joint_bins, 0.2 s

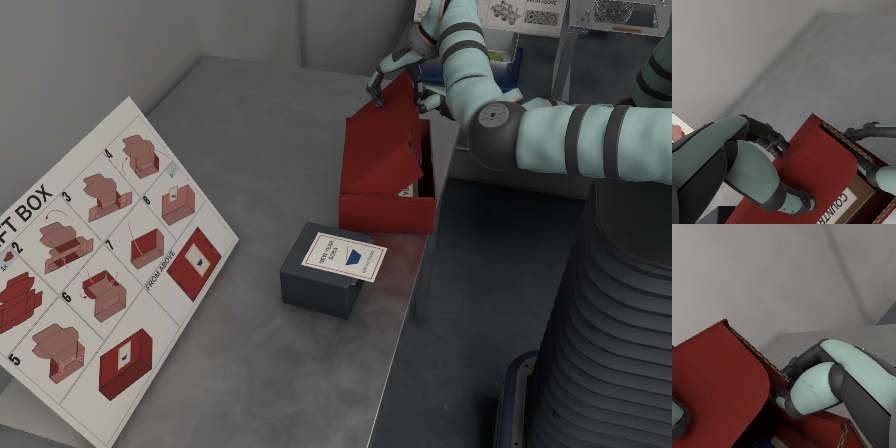R joints 11 15 -21 110 -25 -48 146, 549 -159 902, 82 55 -19, 56 -83 0, 0, tips 14 35 103, 18 45 105, 2 46 107. L joints 81 6 -53 71 73 -119 114, 542 -99 960, -8 -1 -100, -99 -11 8, 53, tips 13 -5 105, 18 -70 105, 4 -70 105. Torso joints 245. Base. Camera 363 893 1556, 21 -71 -67, -96 -28 -1

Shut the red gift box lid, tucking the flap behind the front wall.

129 125 129 128 125 127 128 0 128 128 128 128 128 128 128 128 128 128 128 128 128 128 128 128 100 128 132 128 128 126 128 128 128 128 128 128 128 128
